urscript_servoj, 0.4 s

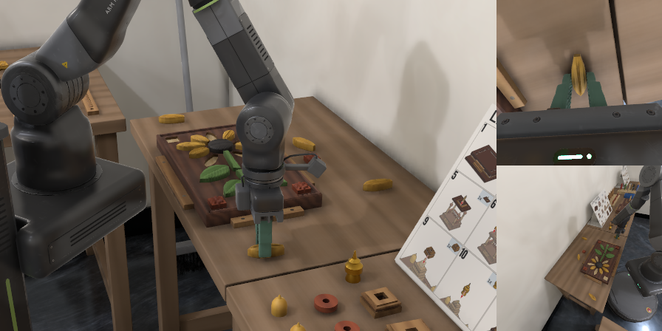R joints 75 46 104 -1 30 -22, 100 -423 20, -1 -1 -100, -79 -61 2, 21. Torso joints 424. Camera -822 -928 679, 78 45 -44, 50 -86 0
servoj([1.3146, 0.8024, 1.8066, -0.0242, 0.5196, -0.3844])
rq_move(207)
set_torso([0.424])

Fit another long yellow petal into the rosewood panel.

servoj([1.2995, 0.6887, 1.8139, -0.0195, 0.6264, -0.4079])
rq_move(220)
